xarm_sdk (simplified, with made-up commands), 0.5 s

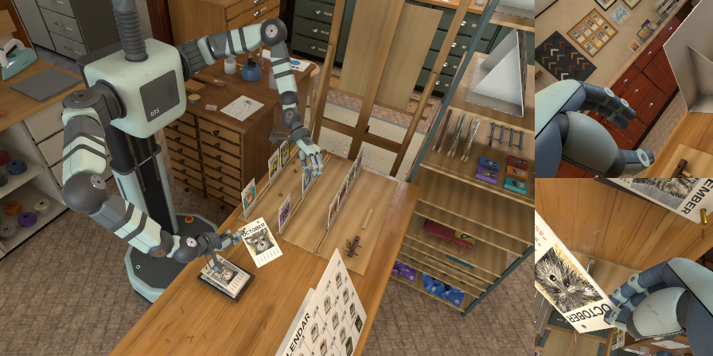R 527 -116 167, 40 91 7, -30 20 -93, 0, tips 13 36 104, 20 45 105, 5 45 105, -8 29 53. L 614 156 269, 43 -30 -85, -79 33 -51, 33, tips 13 -16 104, 20 -62 105, 6 -62 105, -9 -34 55. Base. Camera 915 -620 1048, -37 61 -71, 83 55 4
right.set_servo_cartesian([526.7, -115.7, 167.2, -85.6, 20.6, -22.2])
right.set_gripper_position(0)
right.move_thumb(12.8, 35.6, 104.3)
right.move_index(20.3, 45.2, 105.1)
right.move_middle(4.6, 44.7, 105.5)
right.move_ring(-8.3, 28.7, 53.1)
left.set_servo_cartesian([613.8, 156.5, 269.1, -149.1, -5.4, -115.8])
left.set_gripper_position(347)
left.move_thumb(12.5, -16.5, 104.5)
left.move_index(20.0, -62.1, 105.1)
left.move_middle(5.7, -61.8, 105.5)
left.move_ring(-8.6, -33.5, 55.3)
base.move(0.0, 0.0, 0.0)

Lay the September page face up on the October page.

right.set_servo_cartesian([517.4, -208.9, 124.5, -90.8, 7.4, -8.7])
right.move_thumb(14.9, 55.0, 95.7)
right.move_index(18.3, 36.4, 101.9)
right.move_middle(4.3, 34.6, 100.6)
right.move_ring(-8.4, 28.6, 53.1)
left.set_servo_cartesian([645.5, 179.5, 248.5, -159.5, -4.9, -102.3])
left.set_gripper_position(351)
left.move_thumb(12.6, -15.7, 104.7)
left.move_index(19.6, -61.9, 104.9)
left.move_middle(5.6, -61.9, 105.5)
left.move_ring(-8.6, -33.5, 55.4)
base.move(-0.1, -0.1, 0.0)
